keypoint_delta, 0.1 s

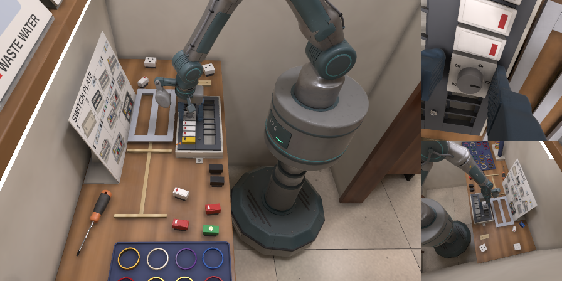R -70 823 812, -9 99 13, -100 -8 -2, 52. Base. Camera 1731, 3 76 65, 100 -4 0

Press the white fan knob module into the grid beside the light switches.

R500499500507500501494499500 B500500500
